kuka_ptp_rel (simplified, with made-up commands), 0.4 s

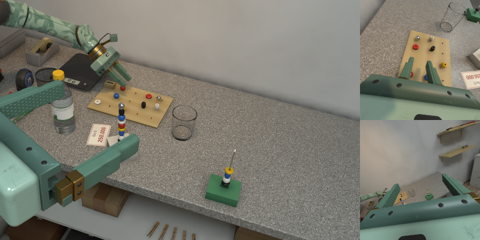R joints 64 66 -1 140 -118 77 15, 373 -215 1447, 80 60 -7, 60 -80 -3, 110. L joints 64 77 -88 65 -34 45 -99, 509 546 968, 66 -40 -63, -51 -86 0, 33. Torso joints 402. Base. Camera 375 -514 1699, 25 73 -64, 97 -23 11

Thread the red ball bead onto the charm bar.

L: PTP_REL {A1 -3.25, A2 -1.28, A3 1.25, A4 -7.24, A5 3.02, A6 6.09, A7 -8.02}
